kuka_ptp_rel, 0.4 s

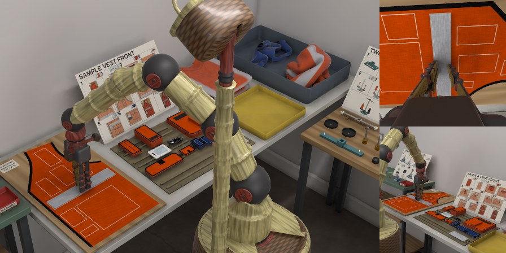R joints -25 28 16 90 0 46 -67, 598 264 39, 0 0 -100, 100 3 0, 28. Torso joints 114. Base. Camera -856 1086 1450, 60 -55 -58, -68 -74 1

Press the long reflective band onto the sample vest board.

PTP_REL {A1 -0.10, A2 0.21, A3 0.07, A4 -0.11, A5 -0.01, A6 -0.16, A7 0.11}
